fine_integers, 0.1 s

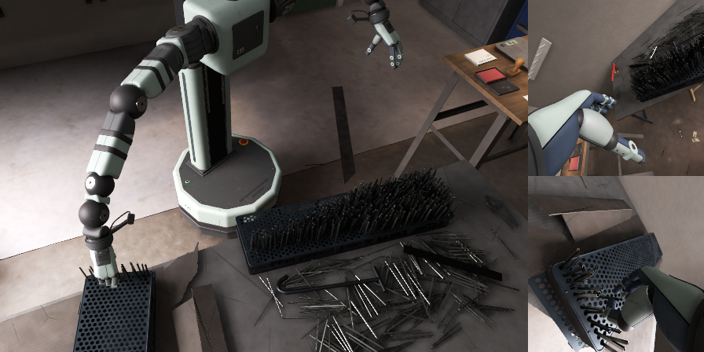R 366 -758 122, -16 -3 -99, 87 -47 -13, 4, tips 14 27 90, 15 52 92, 6 37 62, -8 34 55. L 504 220 409, 0 0 -100, -100 0 0, 81, tips 13 10 103, 18 -89 104, 3 -89 105, -11 -90 102. Base. Camera 986 -886 1161, -42 49 -76, 73 68 4
36615,-75777,12223,-26386,-15840,2420,434,1430,2718,9034,1492,5171,9161,568,3652,6204,-826,3354,5523,50403,22020,40914,22211,-22211,-38,8060,1261,1029,10332,1773,-8900,10427,337,-8949,10526,-1055,-9013,10209,0,0,0

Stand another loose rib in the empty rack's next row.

36447,-76061,12118,-26383,-15837,2422,454,1440,2657,9033,1488,5166,9154,566,3659,6221,-829,3353,5534,50399,22031,40914,22210,-22210,-16,8060,1261,1029,10332,1773,-8900,10427,337,-8949,10526,-1055,-9013,10209,-13,2,0
